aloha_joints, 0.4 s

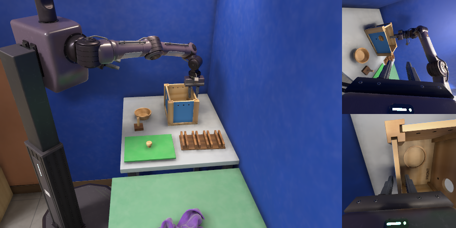R joints 85 18 -132 22 -65 37 60, 648 -364 987, 0 0 -100, -71 71 0, 32. L joints -5 36 -21 141 -40 -24 -57, 378 -31 1182, 47 -83 -29, -4 -35 94, 40. Torso joints 879. Base. Camera -538 -1111 1766, 66 51 -55, 62 -79 2
[-0.086, 0.634, -0.372, 2.464, -0.692, -0.420, -0.991, 0.36, 1.485, 0.308, -2.301, 0.388, -1.129, 0.646, 1.047, 0.29, 0.879, 0.000, 0.000, 0.000]

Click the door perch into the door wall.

[-0.036, 0.604, -0.407, 2.430, -0.703, -0.447, -0.997, 0.00, 1.514, 0.328, -2.274, 0.424, -1.160, 0.617, 1.033, 0.29, 0.879, 0.000, 0.000, 0.000]
